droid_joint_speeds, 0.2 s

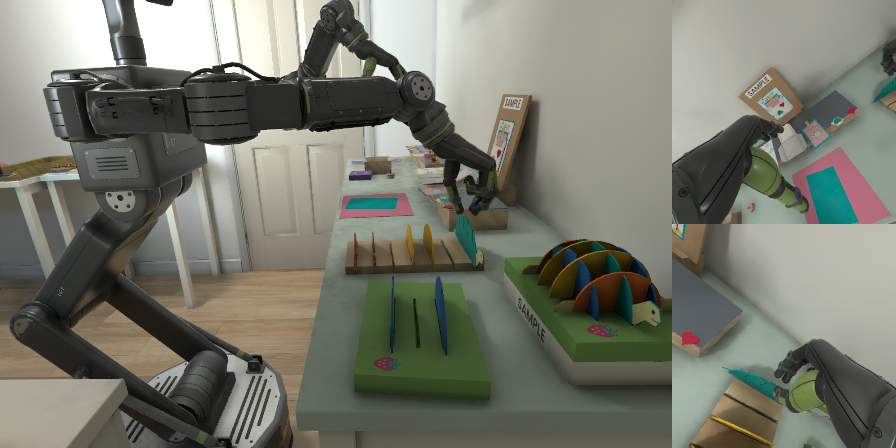R joints 88 27 -89 57 -112 58 -144, 703 -202 98, 0 0 -100, 100 0 0, 10, tips 15 34 124, 24 59 125, 7 59 125, -10 40 66, -22 39 59. L joints 91 28 -57 88 57 -101 48, 575 134 286, 0 0 -100, -100 0 0, 96, tips 15 12 123, 21 -106 124, 4 -106 125, -13 -107 122, -28 -104 102. Torso joints 349. Camera 525 -885 312, -8 94 -33, 100 7 -7

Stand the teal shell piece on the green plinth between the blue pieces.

[0.00, -0.01, 0.01, -0.02, 0.02, 0.01, -0.04, 0.89, 0.000, 0.000, 0.000, 0.000, 0.000, 0.000, 0.000, 0.000, 0.000, 0.000, 0.000, 0.000, 0.000, 0.000, 0.000, 0.00, 0.00, 0.00, 0.00, 0.00, 0.00, 0.00, 0.00, 0.000, 0.000, 0.000, 0.000, 0.000, 0.000, 0.000, 0.000, 0.000, 0.000, 0.000, 0.000, 0.000, 0.000, 0.000, 0.000]
